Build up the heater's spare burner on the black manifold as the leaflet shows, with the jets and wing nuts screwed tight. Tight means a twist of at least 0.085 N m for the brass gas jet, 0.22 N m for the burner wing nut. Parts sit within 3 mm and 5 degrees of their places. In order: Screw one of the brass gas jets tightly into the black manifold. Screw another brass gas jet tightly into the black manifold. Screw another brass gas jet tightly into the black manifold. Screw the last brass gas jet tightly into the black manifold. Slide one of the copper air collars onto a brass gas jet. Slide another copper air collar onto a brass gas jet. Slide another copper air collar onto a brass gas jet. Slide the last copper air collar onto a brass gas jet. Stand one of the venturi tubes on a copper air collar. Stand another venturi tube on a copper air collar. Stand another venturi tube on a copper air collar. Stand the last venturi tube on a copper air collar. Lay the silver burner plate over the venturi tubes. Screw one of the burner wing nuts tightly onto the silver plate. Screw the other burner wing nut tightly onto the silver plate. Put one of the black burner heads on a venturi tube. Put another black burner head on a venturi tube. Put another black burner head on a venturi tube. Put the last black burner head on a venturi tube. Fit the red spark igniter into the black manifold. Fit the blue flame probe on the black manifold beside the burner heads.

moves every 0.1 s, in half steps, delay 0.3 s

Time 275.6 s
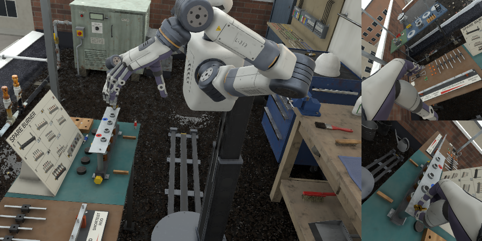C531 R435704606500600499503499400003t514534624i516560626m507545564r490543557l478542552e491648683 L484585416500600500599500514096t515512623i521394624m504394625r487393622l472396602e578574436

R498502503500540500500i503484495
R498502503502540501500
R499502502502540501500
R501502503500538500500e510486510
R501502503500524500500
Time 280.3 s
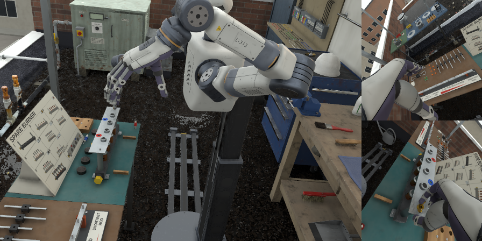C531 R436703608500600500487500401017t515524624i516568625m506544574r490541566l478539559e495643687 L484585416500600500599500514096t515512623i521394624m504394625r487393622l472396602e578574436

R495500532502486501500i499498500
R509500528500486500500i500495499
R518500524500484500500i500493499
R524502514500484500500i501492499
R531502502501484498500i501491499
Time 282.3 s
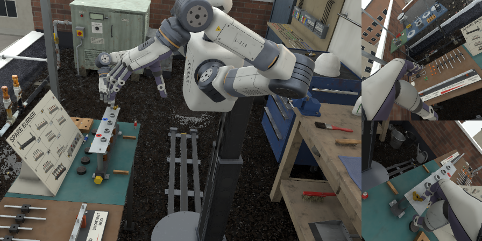C531 R429703611500600500539500408021t515524624i515577626m506544574r490541566l478539559e483650677 L484585416500600500599500514096t515512623i521394624m504394625r487393622l472396602e578574436

R535504511502484497500i501491499
R535504499501484498500
R530502485500484500500i501499500e497496501
R519502472500484500500
R506500466500484500500i500504501
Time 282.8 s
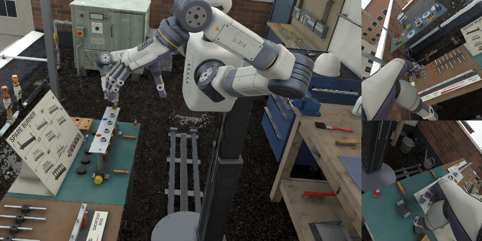C531 R433703615500600500551500414016t515524624i515566625m506544574r490541566l478539559e484649678 L484585416500600500599500514096t515512623i521394624m504394625r487393622l472396602e578574436

R493500464500484500500i499506501
R484500468500486500500i499507501
R474500476500486500500
R469500487500486500500i498506501
R464500498500486500500
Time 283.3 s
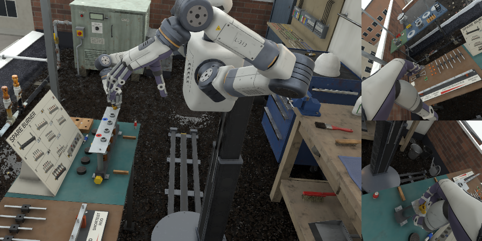C531 R435704609500600500563500422016t515524624i516566625m506544574r490541566l478539559e481650675 L484585416500600500599500514096t515512623i521394624m504394625r487393622l472396602e578574436

R466500508500486500500
R473500519500486500500i499498499
R483500525502486501500i500496499
R495500529502486501500i500493499
R506500529500486500500i501491499
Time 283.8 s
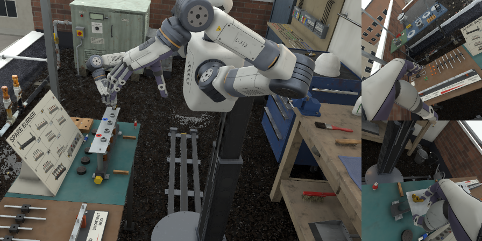C531 R428704607501600500573499431021t515524624i514576626m506544574r490541566l478539559e473652668 L484585416500600500599500514096t515512623i521394624m504394625r487393622l472396602e578574436

R521502528500484500500i501491499
R532502528503482499500i502489499
R540504518503482499500
R537504500503484499500
R525504480501484498500
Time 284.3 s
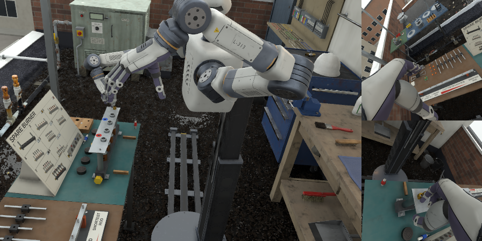C531 R428703612500600499581500441018t515524624i514570625m506544574r490541566l478539559e472651668 L483586415500600500599500514096t515512623i521394624m504394625r487393622l472396602e578574436

R512502468500484500500i500504500
R497500461500484500500i499505501
R487498458500486500500i498506501
R477500468500486500500i498503501
R471500479500486500500i499503500
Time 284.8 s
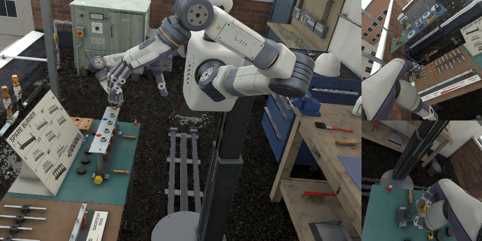C531 R435704610500600500588500453016t515524624i517565624m506544574r490541566l478539559e473652668 L484585417500600500599500514096t515512623i521394624m504394625r487393622l472396602e578574436

R468500491499486502500i499502500e469484473
R467500502499486502500e471472483
R471500514500486500500i499497500e475468491
R479500520500486500500e483472497
R489500528500486500500i501493499e493478505
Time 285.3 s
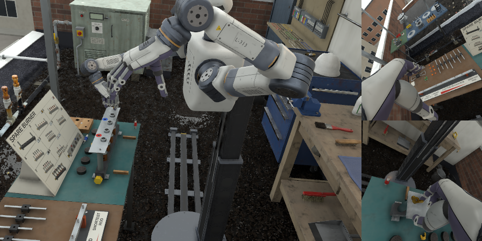C531 R429704604500600500594500466020t515524624i515574626m506544574r490541566l478539559e466652660 L484585416500600500599500514096t515512623i521394624m504394625r487393622l472396602e578574436

R498498531502486501500i502490499e500486512
R498482527502484501500i502489498e495478509
R497466526503484499500i502487498e488468505
R498470524i503487498e489472503
Ri502489498
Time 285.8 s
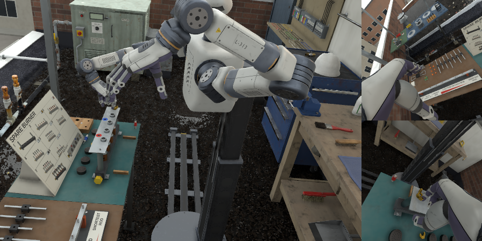C531 R425704606500600499598500478021t515524624i513577626m506544574r490541566l478539559e462646659 L484586415500600500599500514096t515512623i521394624m504394625r487393622l472396602e578574436

Ri500500501
Ri499505501
Ri499505501
hold
R500500500500498500500i500502500
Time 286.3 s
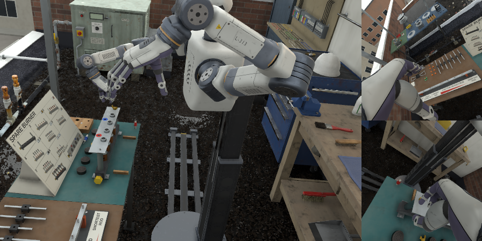C531 R425699610500600500599500483016t515524624i516565625m506544574r490541566l478539559e461641660 L484585417500600500599500514096t515512623i521394624m504394625r487393622l472396602e578574437

R500500500i500501500
hold
hold
hold
hold
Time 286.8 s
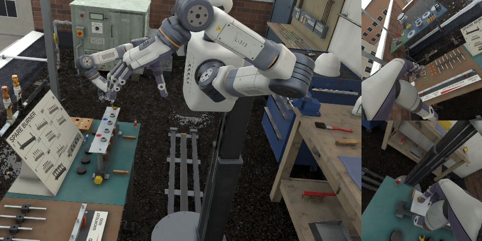C531 R425699609500600500599500484018t515524624i515570625m506544574r490541566l478539559e460641659 L484585417500600500599500514096t515512623i521394624m504394625r487393622l472396602e578574436

R539504488500494500500e510486519
R574508480500488500500e516488528
R559504485500486500500
R524504495500488500500
R503520499500492500500
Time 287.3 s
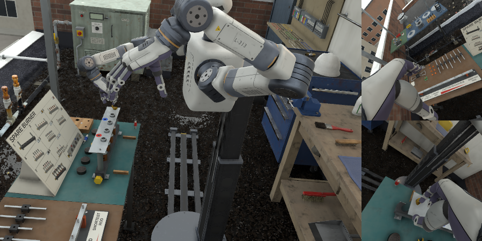C531 R430700607500600500599500487018t515524624i515570625m506544574r490540566l478539559e461641660 L484585416500600500599500514096t515512623i521394624m504394625r487393622l472396602e578574436

R498536499
R498528499
R500510500
hold
hold
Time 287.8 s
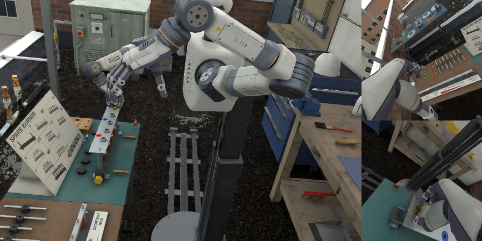C531 R435705606500600500600500495018t515523624i515570625m506544574r490540566l478539559e462642662 L484585416500600500599500514096t515512623i521394624m504394625r487393622l472396602e578574436

R500502500
hold
R499502502
hold
R498502503
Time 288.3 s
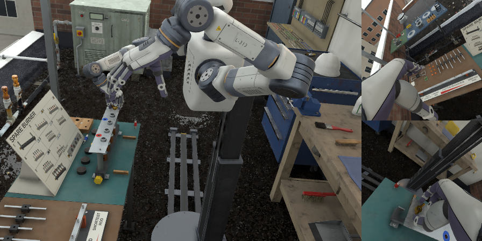C531 R435705606500600500600500494018t515523624i515570625m506544574r490540566l478539559e462642661 L484585416500600500599500514096t515512623i521394624m504394625r487393622l472396602e578574436

hold
R499502502
hold
Rt501495501i499505500
R499498502t501494501i499506500
R499488502t502493501i500504500
R500470500t501495500
R501468498500484500500t500500499e490484497
R501480498500458500500e477468484
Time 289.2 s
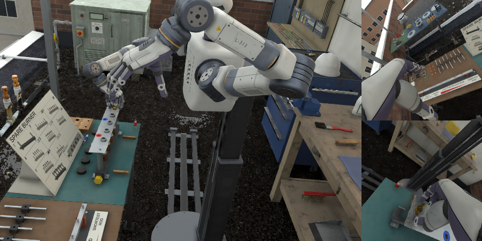C531 R435705606500600500600500494023t515521625i515574625m506544574r490540566l478539559e462642662 L484585416500600500599500514096t515512623i521394624m504394625r487393622l472396602e578574436

R499494497500438500500e465452473
R498500499500432500500e462442469
R500512500501446498500e470454471
R500532500501472498500e482478478
R500536500
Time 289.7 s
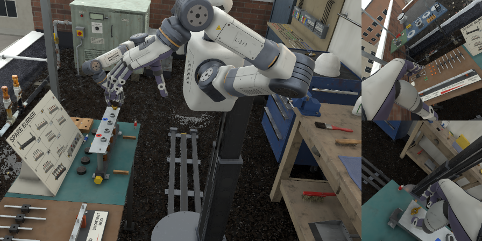C531 R435700606499600500598501520026t516519624i515575625m506544574r490540566l478539559e458635659 L484585417500600500599500514096t515512623i521394624m504394625r487393622l472396602e578574436

R501520503
hold
hold
R500502500
Rt500504501i500495500
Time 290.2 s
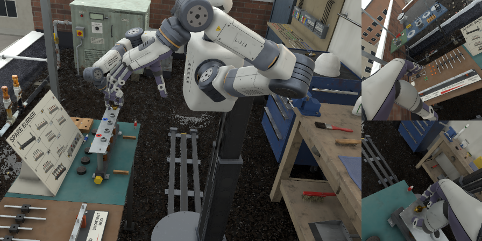C531 R435705606500600500590500544026t515519624i515575625m506544574r490540566l478539559e454630655 L484585416500600500599500514096t515512623i521394624m504394625r487393622l472396602e578574436

Rt500504500
Rt500505500i500495500
Rt500506500i500500499
hold
Rt500505500
Rt500506500
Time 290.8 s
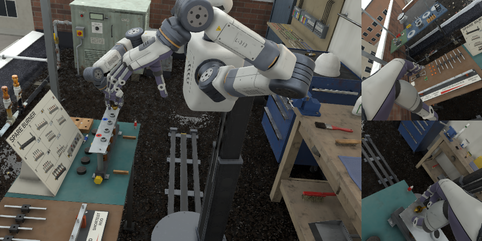C531 R435705606500600500590500543023t515520624i515573626m506544574r490540566l478539559e454630655 L484585416500600500599500514096t515512623i521394624m504394625r487393622l472396602e578574436

Rt500506500i500501501
Rt500506500i500502501
Rt500507499
Rt500507499
hold
Rt500504500
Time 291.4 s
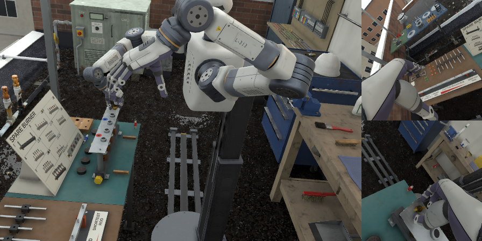C531 R435705606500600500590500543018t515527625i515575626m506544574r490540566l478539559e454630655 L484585416500600500599500514096t515512623i521394624m504394625r487393622l472396602e578574436

Rt500504500
Rt500504500
Rt500505500
Rt500502499i500498499
Rt500507498i500492499m500500499r500500499l501500499
Rt501512496i501487498m500500497r500500497l501500497
Rt501515495i501487497
Rm500500497r500500497l501500497
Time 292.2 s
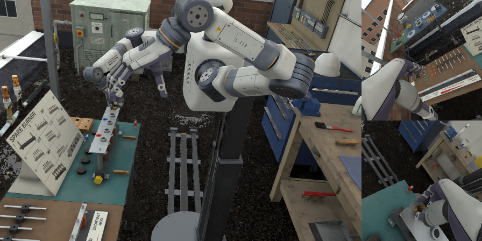C531 R435705606500600500590500543012t515532625i515574625m506544574r490540566l478539559e454630655 L484585416500600500599500514096t515512623i521394624m504394625r487393622l472396602e578574436

Rt501514496i500494499m500500497r500500497l501501498
Rm500500497l501501498
Ri501496499m500500497r500501497l500500498
R505502503500508500500i501496499m500500497l500500498
R506502501500524500500m500500497r500501497l500500498
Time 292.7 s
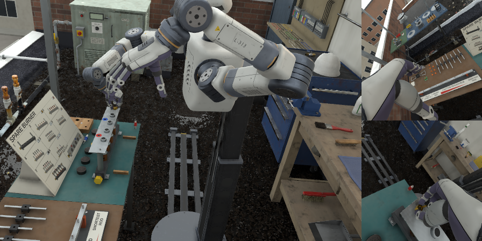C531 R434705606500600500590500543002t515536624i516562623m506544569r490540561l479540555e454630655 L484585416500600500599500514096t515512623i521394624m504394625r487393622l472396602e578574436

R505502503501534498500m500500497r500501497l500501498
R505502503499538497500
R505502503498538499500m500501498r500501498l500501499
R506502501500540500500t504514496r500501499l500501499
R506502501501540498500
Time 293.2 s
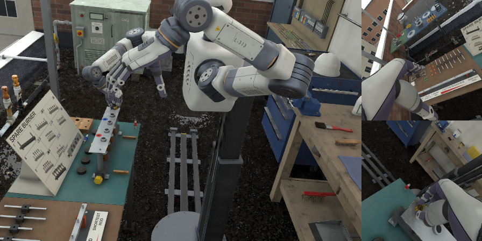C531 R434705606500600500596500527002t514536624i516562624m506544564r490542557l478540552e455631656 L484585416500600500599500514096t515512623i521394624m504394625r487393622l472396602e578574436

R506502501501538498500t506516495i501494498
R505504503500538500500i500494498e515498522
R506504501498540499500
R504502500499540497500t509516495
R504502500501540498500t511517495
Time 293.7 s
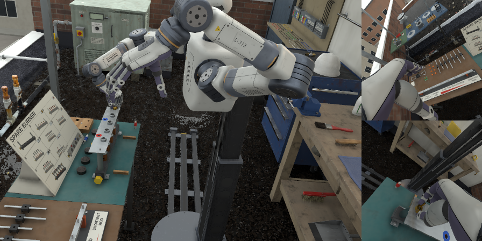C531 R434705606500600500600501494002t511536624i517562623m506545563r490543556l478541551e459632661 L484585416500600500599500514096t515512623i521394624m504394625r487393622l472396602e578574436

R504502500500540500500
R504502500500540500500
R505502499498540499500
R504502498498540499500t514516495i500494499
R504502498498536499500e519494523
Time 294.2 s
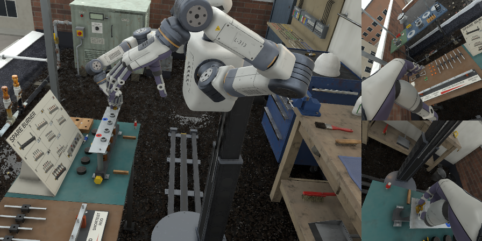C531 R435705606499600500592501460001t509537624i517562623m506545563r490543556l478541551e463632667 L484585416500600500599500514096t515512623i521394624m504394625r487393622l472396602e578574436

R504502498501526498500
R504502498501518498500
R504502498500514500500
R503502499498516499500
R503502499498516499500
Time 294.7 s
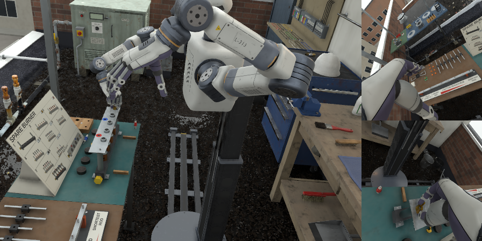C531 R435705606500600501578500437001t509537624i517561624m506545563r490543556l478541551e467631672 L484585417500600500599500514096t515512623i521394624m504394625r487393622l472396602e578574436

R504502498500516500500
R504502498500516500500
R504502498500516500500
R504502498499514502500
R501502498499516502500
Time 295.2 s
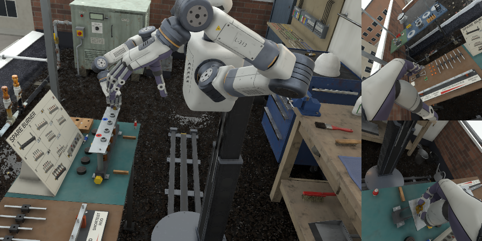C531 R435705606500600501570500429001t508537624i517561624m506545563r490543556l478541551e469631674 L484585417500600500599500514096t515512623i521394624m504394625r487393622l472396602e578574436

R501502498500516500500
R502502497500522500500
R500500500500500500500
hold
hold
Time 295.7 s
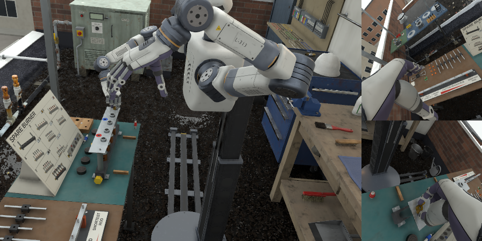C531 R435705607500600500561500421001t508537624i517561624m506545563r490543556l478541551e471631676 L484585417500600500599500514096t515512623i521394624m504394625r487393622l472396602e578574436

hold
hold
R501500498500508500500
R501500498500516500500
R501500498500520500500t513516495i499492498
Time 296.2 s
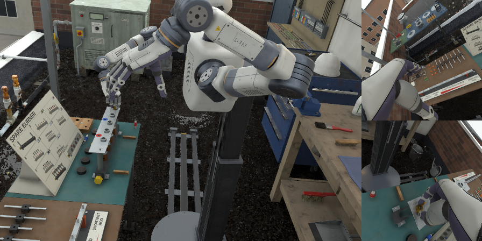C531 R435705607500600500563500422001t510537624i517562624m506545563r490543556l478541551e471631676 L484585416500600500599500514096t515512623i521394624m504394625r487393622l472396602e578574436

R501500498500518500500
R501500498499512502500
hold
hold
R498500499500488500500t511513497i500494498
